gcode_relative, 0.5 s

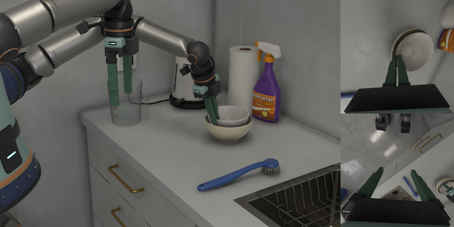R 405 71 1072, 0 0 -100, 0 100 0, 80. L 569 427 887, 19 27 -94, 46 82 33, 3. Camera 769 -901 1425, -23 90 -36, 97 24 -1

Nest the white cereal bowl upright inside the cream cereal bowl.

T2 G91 G1 X0.0 Y0.0 Z-3.3 A-0.2 B0.2 C0.0 S39.4
